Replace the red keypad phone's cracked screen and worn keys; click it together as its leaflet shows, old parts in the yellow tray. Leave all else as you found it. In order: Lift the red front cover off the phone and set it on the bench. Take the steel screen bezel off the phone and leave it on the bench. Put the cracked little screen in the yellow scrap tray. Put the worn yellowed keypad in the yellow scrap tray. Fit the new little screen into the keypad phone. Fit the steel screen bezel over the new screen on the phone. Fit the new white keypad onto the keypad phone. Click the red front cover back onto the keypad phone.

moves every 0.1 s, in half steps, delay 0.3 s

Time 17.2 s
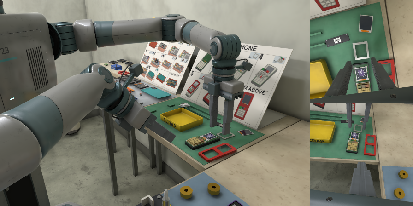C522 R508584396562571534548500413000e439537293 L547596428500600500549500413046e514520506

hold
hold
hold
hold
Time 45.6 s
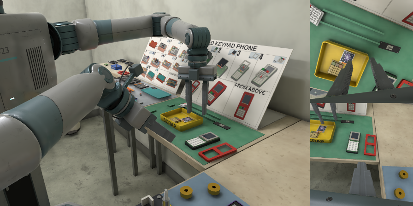C522 R508584396562571534548500413000e439537293 L533593458501600491592496460045e501519539

L474500629493430503500
L476506617493438503500
L480512596493446503500
L487518568496460503500
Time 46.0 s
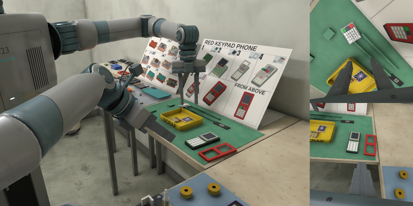C522 R508584396562571534548500413000e439537292 L529593481503599486600497502045e485522561

L492520540498472500500
L493516518
L495508507500494500500
hold
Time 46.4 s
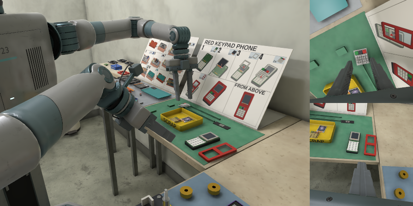C522 R508584396562571534548500413000e439537292 L526595497506598483595500532045e469524574

hold
hold
L500506498
L501514496
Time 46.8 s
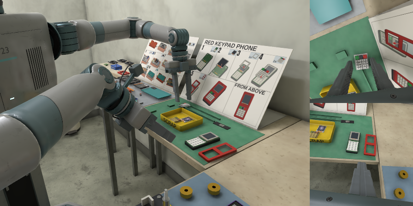C522 R508584396562571534548500412000e439537292 L526597498507598483593500536045e467524575

L501522494
L499522494
L499518496
L499512496
hold
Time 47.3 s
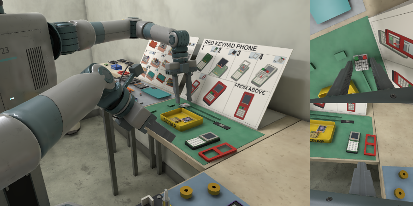C522 R508584396562571534548500413000e439537292 L526599498507598483593500536045e467525575

L498502498500500500495
hold
L498498498500500500495
hold
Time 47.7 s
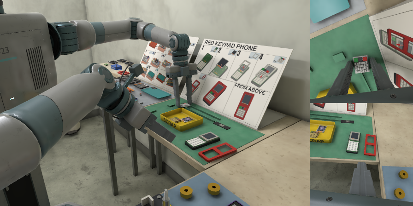C522 R508584396562571534548500413000e439537292 L526602497507598483593500536045e468525574

L498496498500500500495
hold
hold
L498486500
L497472496502502500500
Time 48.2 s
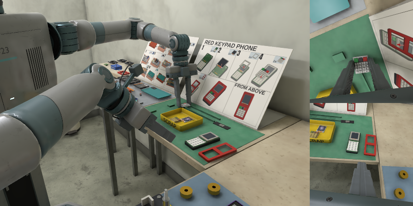C522 R508584396562571534548500413000e439537292 L526602497506598483593500536037e468525574

L498456480502516500500
Re500500498 L497446456504532497500e539480472
L499454421506548497500
L500468394507556497500
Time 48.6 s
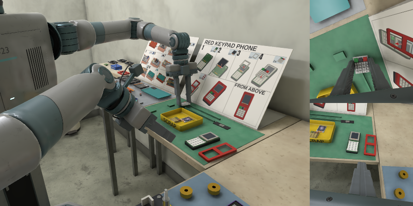C522 R508584396562571534548500413000e439537292 L526600497506598483594500535037e468525574

L500484376510560498500
L501494369510562498500
L499498368507564497500
L499498368507564497500e594488384
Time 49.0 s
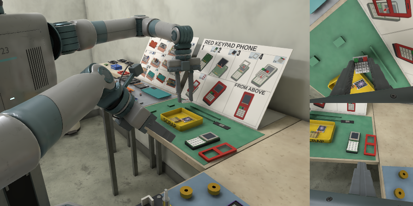C522 R508584396562571534548500412000e439537292 L527593484504599485600498509037e477522568

L499498370507562497500e586486379
L501496369507562497500e581488372
L501498369507562497500e574490365
L501498369507564497500e565492363
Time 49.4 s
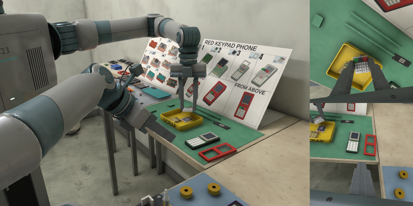C522 R508584396562571534548500412000e439537293 L527593462500599490596497471037e494520550

L501500371507562497500e556494361
L502502375505560495500e547500363
L501508390505554495500e535502377
L499518411504546497500
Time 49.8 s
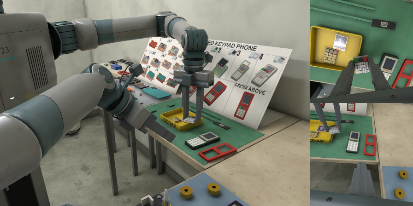C522 R508584396562571534548500412000e439536293 L528593440499600495579498438037e507518528

L499524441504534497500
L500524467502524498500
L499518486
hold
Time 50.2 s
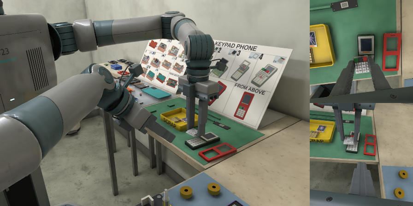C522 R508584396562571534548500412000e439537293 L528595422499600499556500417037e514518507

hold
hold
hold
L498502502
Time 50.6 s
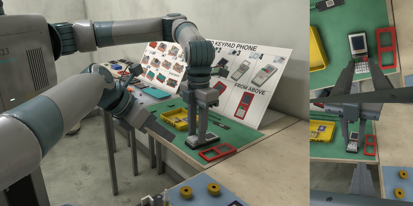C522 R508584396562571534548500413000e439537293 L529598419500600500549500413037e515520502

L498506502
L498510500
L500510500
L500508500
L498506500
hold
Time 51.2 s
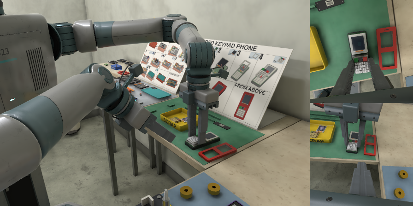C522 R508584396562571534548500412000e439537292 L529599419500600500549500413037e515520502

L498502500
hold
hold
L498500500500500500510
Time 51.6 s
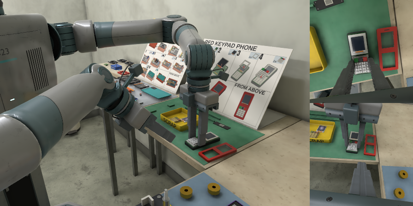C522 R508584396562571534548500413000e439537293 L529601419500600500549500413037e515521502

L498500500500500500509
L498500500
hold
L498490500
L500478500
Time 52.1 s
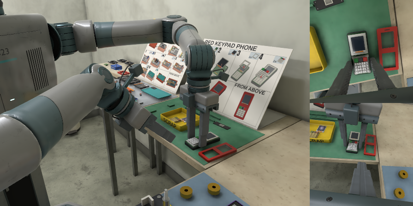C522 R508584396562571534548500412000e439537292 L529601419500600500549500413047e515521502

L514468487
L536466464500502500500
L554474445
L565488436
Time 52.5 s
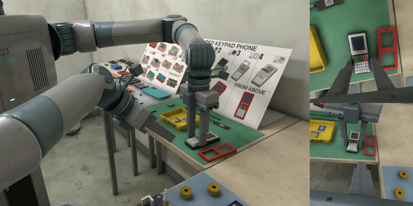C522 R508584396562571534548500412000e439537293 L529599419500600500549500413046e515521502

L558502444500500500512e506506426
L543510459500500498500
L524510477
hold
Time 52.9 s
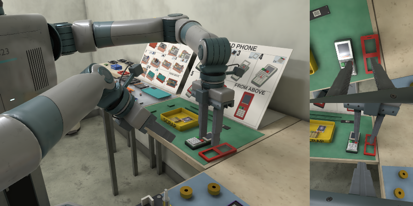C522 R508584396562571534548500412000e439537293 L538596410499600500548500412047e516520494

hold
hold
hold
hold
